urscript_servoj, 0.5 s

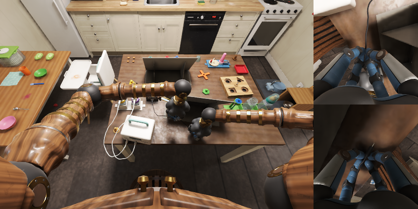R joints 63 73 -135 117 50 -62 -92, 443 -279 21, 0 0 -100, -96 29 0, 12, tips 0 -17 178, 16 5 179, -5 14 178, -20 -5 180. L joints 15 59 -94 105 -122 95 111, 498 -117 177, 0 0 -100, 94 35 0, 0, tips 0 10 181, 11 1 180, 4 -9 183, -7 -1 182. Torso joints 586. Base. Head 0 57. Camera 107 -3 937, 54 0 -84, 0 -100 0
servoj([1.1067, 1.2661, -2.3530, 2.0385, 0.8662, -1.0830, -1.6043]) # right
rq_move(239) # right
set_thumb([0.000, -0.017, 0.178]) # right
set_index([0.016, 0.005, 0.179]) # right
set_middle([-0.005, 0.014, 0.178]) # right
set_ring([-0.020, -0.005, 0.180]) # right
servoj([0.2596, 1.0261, -1.6398, 1.8399, -2.1213, 1.6502, 1.9306]) # left
rq_move(255) # left
set_thumb([0.000, 0.010, 0.181]) # left
set_index([0.011, 0.001, 0.180]) # left
set_middle([0.004, -0.009, 0.183]) # left
set_ring([-0.007, -0.001, 0.182]) # left
set_torso([0.586])
set_base([0.000, 0.000, 0.0000])
set_head([0.0007, 0.9990])

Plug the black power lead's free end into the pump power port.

rq_move(214) # right
set_thumb([0.000, -0.026, 0.179]) # right
set_index([0.026, 0.000, 0.178]) # right
set_middle([0.000, 0.026, 0.179]) # right
set_ring([-0.026, 0.000, 0.179]) # right
set_thumb([0.000, -0.021, 0.160]) # left
set_index([-0.027, 0.000, 0.151]) # left
set_middle([0.000, 0.035, 0.150]) # left
set_ring([0.037, 0.000, 0.150]) # left
set_head([-0.0020, 0.9995])
